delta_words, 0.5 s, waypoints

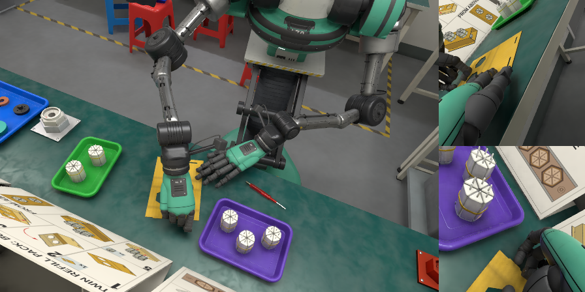R -13 672 349, 0 100 9, 17 9 -98, 17, tips 17 25 106, 17 71 108, 6 43 74, -10 40 66, -22 39 60. L 102 709 508, -19 98 -10, 88 21 41, 33, tips 55 -104 74, 26 -146 93, 4 -158 96, -18 -146 95, -39 -121 88. Base. Camera 1470, 8 75 65, 99 -11 0

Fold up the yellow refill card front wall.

R left 1 up 18 away 1 tipaway 0 close 1t500500500i500497500m500501500r500500499l500500500 L right 3 down 12 away 1 tipaway 2 tipright 3 close 16t500500500i500511512m500514516r501505506l499497497 B500500500
